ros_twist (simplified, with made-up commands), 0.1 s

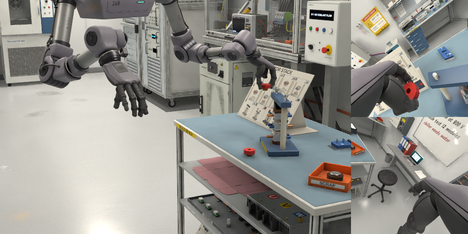R 502 -367 313, 0 0 -100, 100 0 0, 96, tips 15 -12 123, 26 105 124, 5 106 125, -16 106 122, -40 102 103. L 379 487 236, 1 0 -100, -29 -96 0, 34, tips 15 -21 124, 23 -70 125, 5 -70 125, -12 -43 56, -28 -40 51. Base. Camera 1614 -1287 657, -69 68 -25, 71 71 -1

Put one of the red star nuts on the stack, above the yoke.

right_twist: {linear: {x: 0.000, y: 0.000, z: 0.000}, angular: {x: 0.00, y: 0.00, z: 0.00}}
right_gripper: {position: 0.096}
right_thumb: {thumb_x: 0.000, thumb_y: 0.000, thumb_z: 0.000}
right_index: {index_x: 0.000, index_y: 0.000, index_z: 0.000}
right_middle: {middle_x: 0.000, middle_y: 0.000, middle_z: 0.000}
right_ring: {ring_x: 0.000, ring_y: 0.000, ring_z: 0.000}
right_little: {little_x: 0.000, little_y: 0.000, little_z: 0.000}
left_twist: {linear: {x: 0.168, y: -0.054, z: 0.115}, angular: {x: -0.03, y: -0.04, z: 0.22}}
left_gripper: {position: 0.020}
left_thumb: {thumb_x: 0.000, thumb_y: 0.000, thumb_z: 0.000}
left_index: {index_x: 0.000, index_y: 0.000, index_z: 0.000}
left_middle: {middle_x: 0.000, middle_y: 0.000, middle_z: 0.000}
left_ring: {ring_x: 0.000, ring_y: 0.000, ring_z: 0.000}
left_little: {little_x: 0.000, little_y: 0.000, little_z: 0.000}
cmd_vel: {linear: {x: 0.000, y: 0.000}, angular: {z: 0.00}}
